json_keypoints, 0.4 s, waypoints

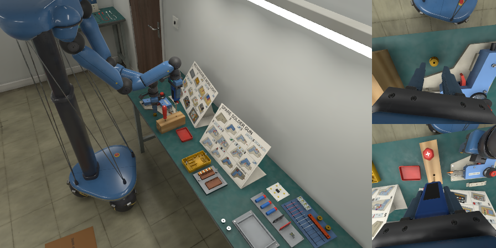R 580 -106 258, 0 0 -100, -40 91 0, 46. L 444 7 61, 0 -1 -100, -7 100 -1, 40. Base. Camera 403 -1487 1289, 13 72 -68, 99 -17 1
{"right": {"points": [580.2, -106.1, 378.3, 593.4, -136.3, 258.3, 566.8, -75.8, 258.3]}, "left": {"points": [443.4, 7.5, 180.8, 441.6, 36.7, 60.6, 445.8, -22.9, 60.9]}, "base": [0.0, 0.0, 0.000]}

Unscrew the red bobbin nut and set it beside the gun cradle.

{"right": {"points": [580.1, -106.1, 379.7, 591.6, -131.7, 259.7, 568.9, -80.3, 259.8]}, "left": {"points": [447.0, 15.5, 209.3, 464.3, 39.0, 89.1, 429.3, -9.4, 89.4]}}
